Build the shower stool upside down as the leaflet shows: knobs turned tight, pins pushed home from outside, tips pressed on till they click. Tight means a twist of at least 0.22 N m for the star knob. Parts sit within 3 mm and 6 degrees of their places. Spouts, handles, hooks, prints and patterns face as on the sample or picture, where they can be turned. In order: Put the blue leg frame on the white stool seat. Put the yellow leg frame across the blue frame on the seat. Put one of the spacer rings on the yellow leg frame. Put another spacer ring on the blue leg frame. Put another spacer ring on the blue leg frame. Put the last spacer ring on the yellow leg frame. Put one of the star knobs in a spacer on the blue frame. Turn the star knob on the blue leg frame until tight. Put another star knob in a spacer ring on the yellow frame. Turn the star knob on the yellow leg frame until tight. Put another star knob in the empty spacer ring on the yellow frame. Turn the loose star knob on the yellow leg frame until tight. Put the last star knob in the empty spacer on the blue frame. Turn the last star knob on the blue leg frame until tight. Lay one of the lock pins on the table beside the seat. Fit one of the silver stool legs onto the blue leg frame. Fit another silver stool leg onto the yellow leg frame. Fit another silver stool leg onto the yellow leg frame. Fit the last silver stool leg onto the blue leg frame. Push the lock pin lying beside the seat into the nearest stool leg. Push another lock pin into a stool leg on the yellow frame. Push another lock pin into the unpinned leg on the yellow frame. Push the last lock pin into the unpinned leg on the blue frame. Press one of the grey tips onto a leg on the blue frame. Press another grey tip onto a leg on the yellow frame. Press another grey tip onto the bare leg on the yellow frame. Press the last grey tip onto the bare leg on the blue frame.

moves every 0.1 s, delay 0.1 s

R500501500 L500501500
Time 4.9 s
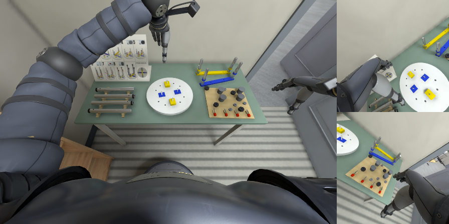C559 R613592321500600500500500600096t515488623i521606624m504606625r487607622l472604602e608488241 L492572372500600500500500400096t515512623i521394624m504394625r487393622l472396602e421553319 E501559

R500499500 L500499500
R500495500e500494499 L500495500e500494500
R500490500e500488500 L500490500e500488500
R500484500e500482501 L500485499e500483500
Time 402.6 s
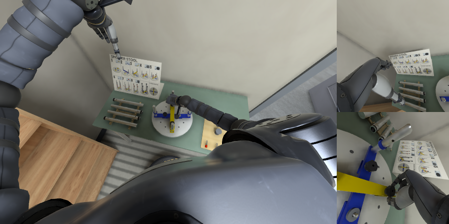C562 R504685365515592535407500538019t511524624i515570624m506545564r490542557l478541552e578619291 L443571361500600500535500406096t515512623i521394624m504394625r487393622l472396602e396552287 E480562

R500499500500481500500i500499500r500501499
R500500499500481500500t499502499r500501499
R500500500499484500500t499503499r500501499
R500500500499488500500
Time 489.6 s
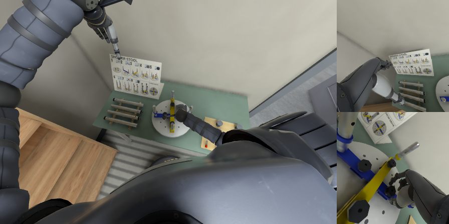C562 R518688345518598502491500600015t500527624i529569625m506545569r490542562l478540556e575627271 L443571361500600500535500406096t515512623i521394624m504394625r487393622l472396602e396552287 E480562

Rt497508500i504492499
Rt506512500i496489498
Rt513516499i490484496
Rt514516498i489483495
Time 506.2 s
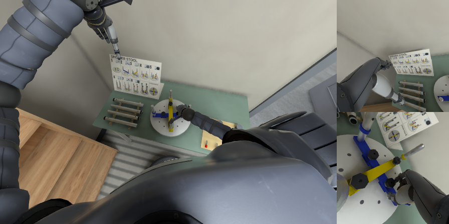C562 R520688343518598502462505592011t515537624i514583625m506544574r490540566l479539560e585622274 L443571361500600500535500406096t515512623i521394624m504394625r487393622l472396602e396552287 E480562

Rt500503500
Rt500503500
hold
Rt500503500
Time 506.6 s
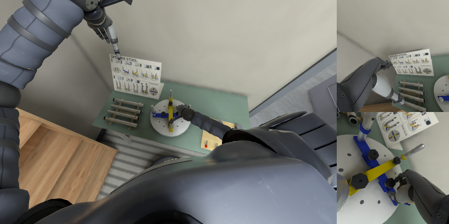C562 R520688343518598502462505592008t515540624i514583625m506544574r490540566l479539560e585622274 L443571361500600500535500406096t515512623i521394624m504394625r487393622l472396602e396552287 E480562

Rt500504498i501493500r500500499l500500499
Rt502522489i503473495m500500498r500500497l500500498
Rt506538474i507454484m500500497l501500497
Rt509543464i510444472m500500497r500500497
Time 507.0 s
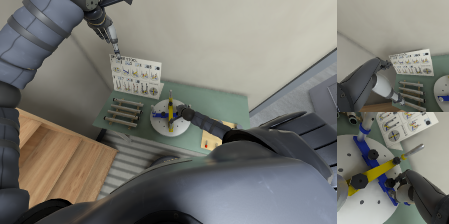C562 R520688344518598503462504592000t515552620i514577625m506544573r490540565l479539558e585622274 L443571361500600500535500406096t515512623i521394624m504394625r487393622l472396602e396552287 E480562

Rt509534470i510452474m500500497r500500497l501501497
R498500498t508534472i508458474m500500497r500500497
R498500499500500501500m500500497r500500497l500500498
R498500500t509534472i509457474m500500497r500500497l500500498
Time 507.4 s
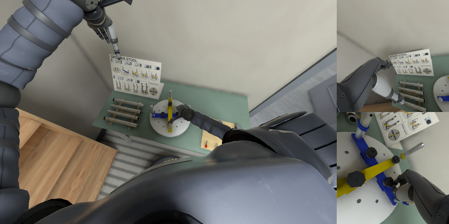C562 R521688344519598502462505592000t515560616i516565622m506545570r490540561l479540555e585622274 L443571361500600500535500406096t515512623i521394624m504394625r487393622l472396602e396552287 E480562

R499500500500500501500i508457473m500500497l500500498 L500501500
Ri509456472m500500497r500501497l500500498
R499501500500500500500t509532471m500500497l500501498
Ri509455472
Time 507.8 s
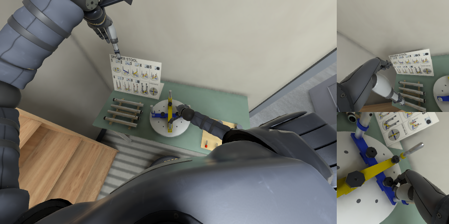C562 R521688344520598502463505593000t515562616i516566623m506547568r490541558l479540553e585622274 L443571361500600500535500406096t515512623i521394624m504394625r487393622l472396602e396552287 E480562

Rr499501499
Rm500499498l499501499
R499501500500500500500r500501499
Rr500501499
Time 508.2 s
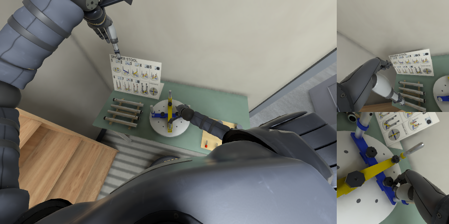C562 R520688344521598502463506593000t515562616i516566623m506548567r490542557l478542551e584622274 L443571361500600500535500406096t515512623i521394624m504394625r487393622l472396602e396552287 E480562

R500501500
Rr500501499
hold
R500501500500500500500t507528477i508459477r500501499
Rt506522483i506464483m500500498l500500499
Rt505518488i505470487
Rt503512493i503476492r499501499
R500501500t504514491i504474490m500499498
Rt504515491
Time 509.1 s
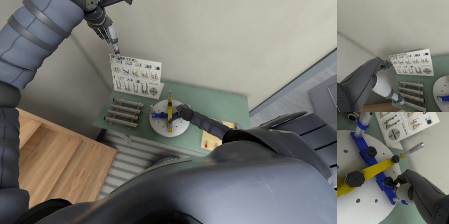C562 R520688344521598503463506593000t515560617i515566624m506548566r490543555l478542550e584622274 L443571361500600500535500406096t515512623i521394624m504394625r487393622l472396602e396552287 E480562

Rt499483507i499501501m500496509r500497510l501497509
Rm500496509r501497511l501497510
R499502498499500500500i496500501
Ri499498500
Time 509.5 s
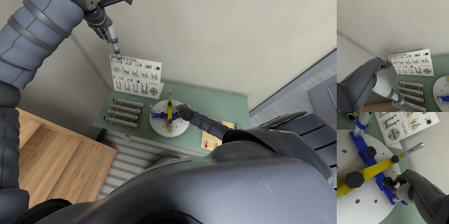C562 R520688344521598503463506593000t515547623i515566625m506544573r490540564l479539558e584623274 L443571361500600500535500406096t515512623i521394624m504394625r487393622l472396602e396552287 E480562

R501501500500500500500t500498501i500496500
R500501500i501495500
Ri501495500
Ri501495500
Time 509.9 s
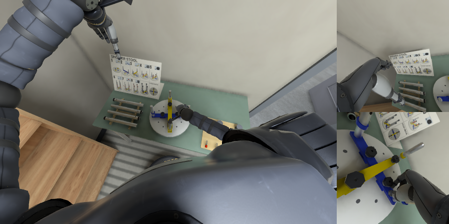C562 R520688344522598503464506593000t515543625i515564626m506544574r491541566l479539560e583623274 L443571361500600500535500406096t515512623i521394624m504394625r487393622l472396602e396552287 E480562

Ri500494500
Ri500494500
Rt500489500i500499500
Rt501481500i500510499
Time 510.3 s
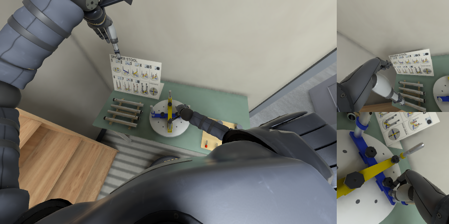C562 R520688344522598503464506593000t515543625i515560626m506544574r491541566l479539560e584623274 L443571361500600500535500406096t515512623i521394624m504394625r487393622l472396602e396552287 E480562

Rt501474500i500521498
Ri500524498
Ri500516499
Ri500502500l500499500
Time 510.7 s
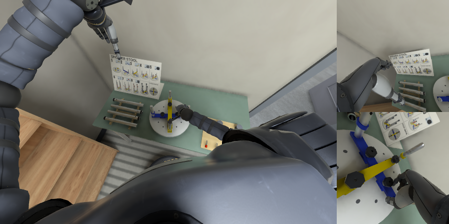C562 R520688344522598502463506593030t515518625i515581624m506544574r491541566l479539560e584623274 L443571361500600500535500406096t515512623i521394624m504394625r487393622l472396602e396552287 E480562

Ri500496501
Ri500495501
hold
hold
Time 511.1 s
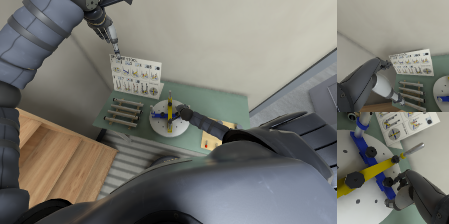C562 R520688344522598502463506593031t515515625i515579625m506544574r491541566l479539560e584623274 L443571361500600500535500406096t515512623i521394624m504394625r487393622l472396602e396552287 E480562

Rl500500499
hold
hold
hold
Rl500500501
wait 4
Rl500501500
hold
hold
hold
R500501500499497500500
R500501500499494500500
R500501500499492500500
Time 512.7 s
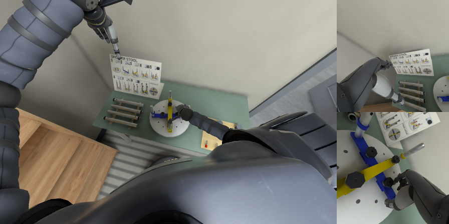C562 R520688344522598502461507592031t515515625i515578625m506544574r491541566l479539560e585622275 L443571361500600500535500406096t515512623i521394624m504394625r487393622l472396602e396552287 E480562

R500501500498492500500
R500501500498493499500
R500501500498493500500
R500501500498492500500
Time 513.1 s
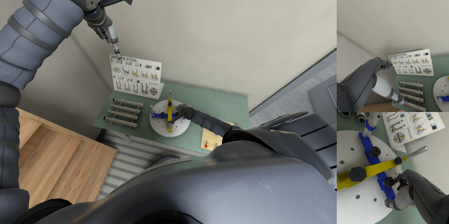C562 R520688344522597502451509587031t516515625i515578625m506544574r491541566l479539560e587620278 L443571361500600500535500406096t515512623i521394624m504394625r487393622l472396602e396552287 E480562

R500501500498492500500
R500501500498492500500
R500501500498492500500
R500501499498492500500i500499500
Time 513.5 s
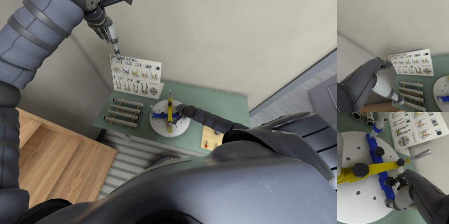C562 R520688344523597503441511580031t516515625i515579625m506544574r491541566l479539560e590618281 L443571361500600500535500406096t515512623i521394624m504394625r487393622l472396602e396552287 E480562

R500501499498493501500
hold
R499501499499498501500
Ri502498501
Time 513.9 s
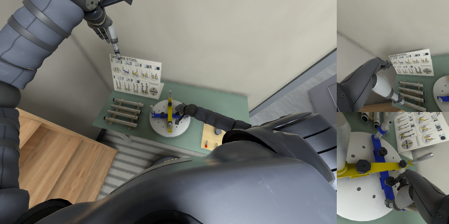C562 R520688344523597503436513575031t516515625i513579625m506544574r491541566l479539560e591616283 L443571361500600500535500406096t515512623i521394624m504394625r487393622l472396602e396552287 E480562

hold
Rt499505499i502495500
Ri502493500
Rt500505500
R500501499499500500500t500504500
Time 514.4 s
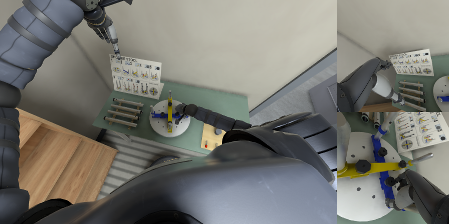C562 R520688344523597503435513575027t515519624i514578626m506544574r491541566l479539560e591616283 L443571361500600500535500406096t515512623i521394624m504394625r487393622l472396602e396552287 E480562

Ri501493499
R500501498500500500500t500503500i501493499
Rt500503500i501493500
R500501499t500503500
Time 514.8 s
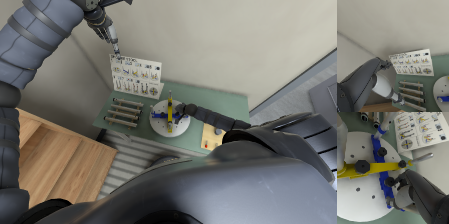C562 R520688344523597503436513576022t515523624i514577625m506544574r491541566l479539560e590616283 L443571361500600500535500406096t515512623i521394624m504394625r487393622l472396602e396552287 E480562

Rt500503500
Rt500503500i501492499
Rt500503500i501491499
Rt500503500
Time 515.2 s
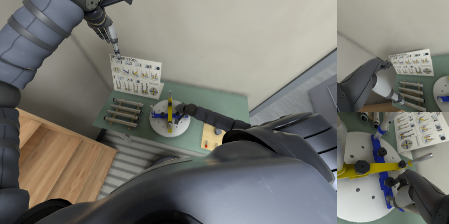C562 R520688344523597503436513576018t515527624i514576626m506544574r491541566l479539560e590616283 L443571361500600500535500406096t515512623i521394624m504394625r487393622l472396602e396552287 E480562

R501502499t500503500
Rt500503500
Rt499503500i501492500
Rt499503500
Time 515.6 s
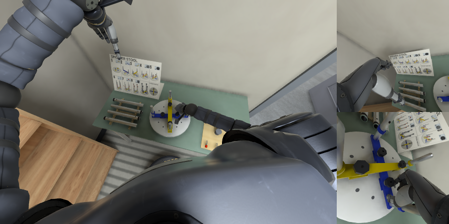C562 R520688345523597503436513576014t515530624i514574626m506544574r491541566l479539560e590616283 L444571361500600500535500406096t515512623i521394624m504394625r487393622l472396602e396552287 E480562

R500501499t500503500i501492499
Rt500503500i501489499
R501502499t500503500
Rt500503500i501495499
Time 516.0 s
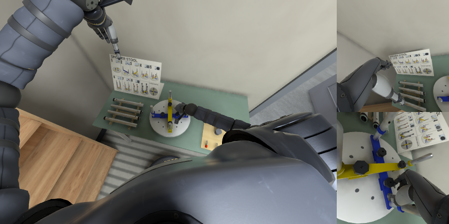C562 R520688345523597503436513576009t515534624i514572626m506544574r491541566l479539560e590616283 L443571361500600500535500406096t515512623i521394624m504394625r487393622l472396602e396552287 E480562

Rt500503500
R501502499t500503500i501497499
Rt500503500
R500501499t500503500i501497500
